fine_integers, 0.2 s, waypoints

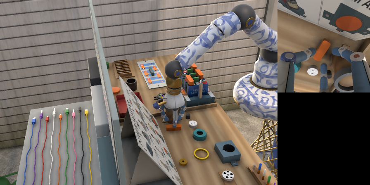R 577 149 45, 0 0 -100, -13 -99 0, 44, tips 0 -30 146, 26 15 146, -26 15 147. Base. Camera 858 1107 838, -12 -83 -54, -98 17 -5
57709,14887,4488,31318,-2089,6,4406,0,-2968,14626,2599,1519,14647,-2606,1545,14671,0,0,0

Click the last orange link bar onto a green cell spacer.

57718,14899,3961,31329,-2290,57,4396,0,-2975,14624,2566,1495,14606,-2612,1559,14666,-8,36,1
